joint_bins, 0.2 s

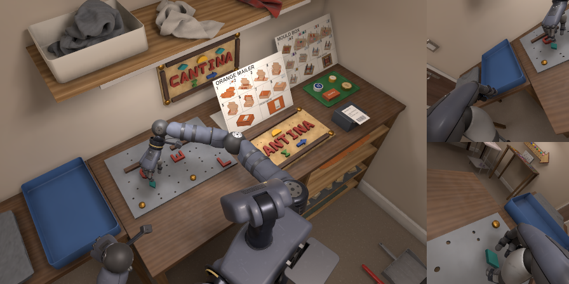R joints 84 18 -74 56 111 -83 -64, 612 -40 73, -1 0 -100, -19 98 0, 19, tips 16 23 124, 15 71 125, 6 44 74, -10 40 66, -22 39 60. L joints 116 81 -68 134 97 -99 53, 360 300 253, 0 0 -100, -100 0 0, 96, tips 15 12 123, 21 -106 124, 4 -106 125, -13 -107 122, -28 -104 102. Torso joints 570. Base. Camera -139 368 1246, 45 -46 -76, -74 -67 -3

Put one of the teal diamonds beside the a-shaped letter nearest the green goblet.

126 112 128 104 127 124 110 52 128 128 128 128 128 128 128 128 128 128 128 128 128 128 128 128 127 128 128 128 128 129 255 128 128 128 128 128 128 128 128 128 128 128 128 128 128 128 128 128 128 128
